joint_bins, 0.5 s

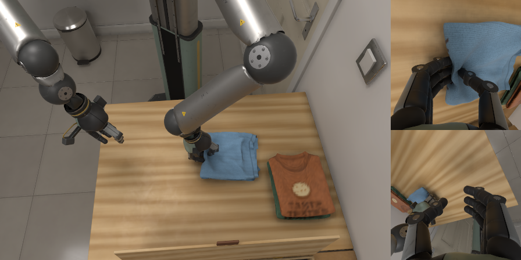R joints 89 -13 -113 68 -53 15 -99, 467 209 204, -11 26 -96, 6 -96 -27, 32, tips 0 -26 145, 23 24 146, 0 24 147, -23 24 146. L joints 63 62 -117 103 -58 -27 73, 293 430 24, -15 23 -96, -51 81 28, 10, tips 0 13 143, 23 -14 146, 0 -15 146, -23 -14 146. Torso joints 928. Base. Camera 616 627 925, -37 -28 -88, -57 82 -2

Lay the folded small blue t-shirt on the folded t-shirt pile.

128 128 128 128 128 128 128 65 128 128 128 128 128 128 128 128 128 128 128 128 127 120 128 123 118 128 136 4 128 126 127 128 130 128 128 130 128 128 129 128 128 128 128 128
